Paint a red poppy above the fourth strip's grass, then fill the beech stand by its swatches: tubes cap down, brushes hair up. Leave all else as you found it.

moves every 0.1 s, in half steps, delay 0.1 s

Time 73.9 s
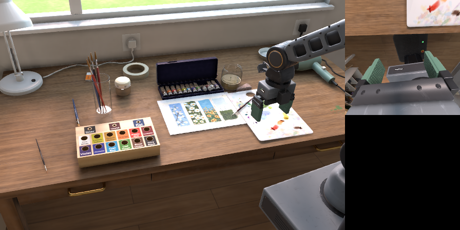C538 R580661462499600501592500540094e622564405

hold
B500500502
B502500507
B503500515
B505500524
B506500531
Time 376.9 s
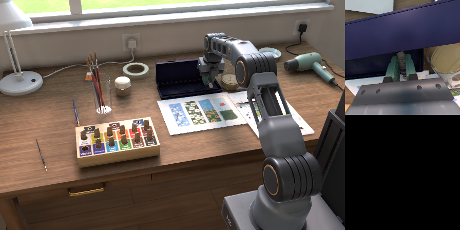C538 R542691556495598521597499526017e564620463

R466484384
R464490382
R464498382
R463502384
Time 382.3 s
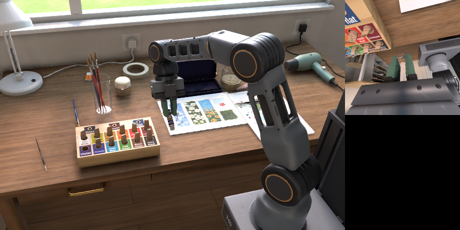C538 R498667467509594467597499525015e551596426

R395476459533500510500
R392476458533500510500
R390476459533500510500
R390476459533500510500
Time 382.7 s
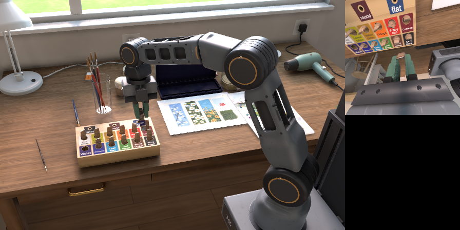C538 R476662458503599490597500525015e545597420

R393478460533500507500
R396482460534500509500
R400494463538500511500
R413524473544500512500
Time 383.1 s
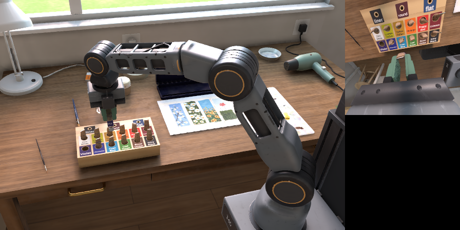C538 R454657450497599515597500525015e534602414

R428556480551500512500
R446576487548498512500
R466576491538498511500
R484560498520500506500
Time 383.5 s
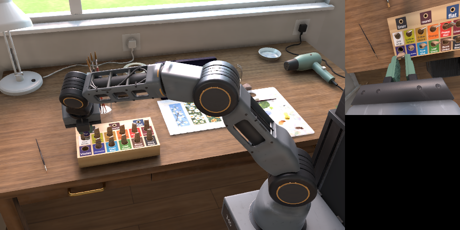C538 R440669445489588546597499525015e527607408

R497540502
R501520502
hold
hold
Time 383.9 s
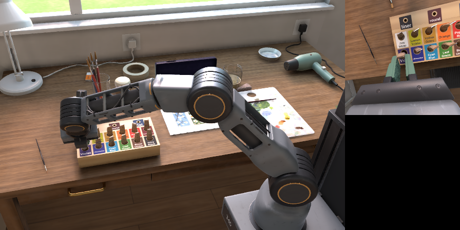C538 R439676445487585551597500524015e525609408

hold
R500504504
R501508509
R501510513
